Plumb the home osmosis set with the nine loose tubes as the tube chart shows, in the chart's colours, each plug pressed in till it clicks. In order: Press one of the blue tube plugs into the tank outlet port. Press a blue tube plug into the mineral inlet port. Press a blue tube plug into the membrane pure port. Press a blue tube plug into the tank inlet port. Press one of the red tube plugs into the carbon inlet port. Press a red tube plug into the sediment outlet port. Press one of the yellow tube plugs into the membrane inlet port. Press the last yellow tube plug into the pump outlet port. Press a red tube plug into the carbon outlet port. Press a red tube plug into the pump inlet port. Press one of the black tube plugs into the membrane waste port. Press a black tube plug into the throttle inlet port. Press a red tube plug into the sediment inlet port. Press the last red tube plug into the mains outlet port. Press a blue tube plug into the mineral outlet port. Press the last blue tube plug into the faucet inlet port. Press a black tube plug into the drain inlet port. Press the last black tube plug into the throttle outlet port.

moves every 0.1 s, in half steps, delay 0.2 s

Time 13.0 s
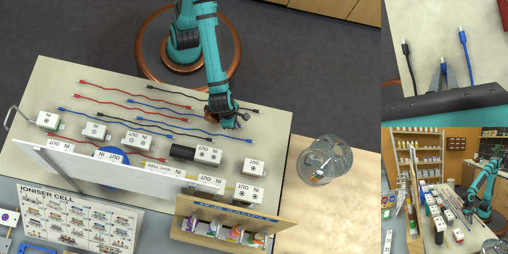C570 R572923407540591491478500403012

R428402442482476534500
R413404432481474537500
R401404426480474540500
R394406423479474542500
R388408425479476543500
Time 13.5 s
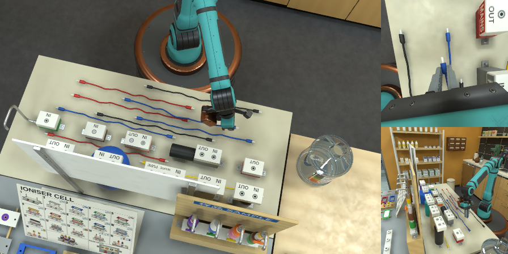C570 R560905397522596485495486401012

R386410427479478544500
R381412430479480545500
R379414430479480546500
R375416432478482547500
R375418434480484549500
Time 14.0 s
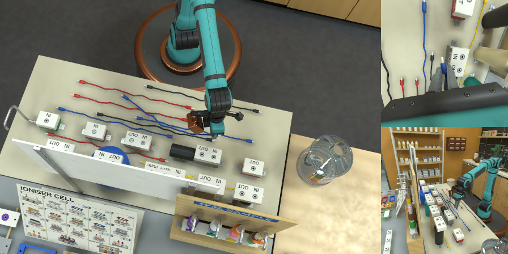C570 R540889383500597475515476404012

R372422437481486551500
R371426441481488551500
R369434445483490551500
R366438448484492552500
R362446450486494553500
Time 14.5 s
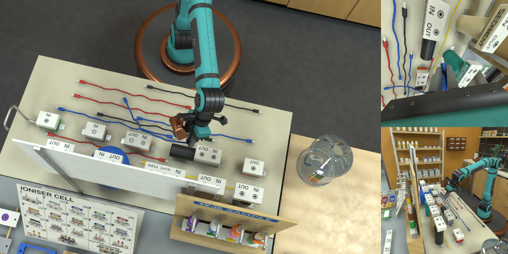C570 R516873370473589462535472410012

R356450453488496554500
R351458457491500554500
R346466462493502553500
R345478467495504550500
R345488470497506546500
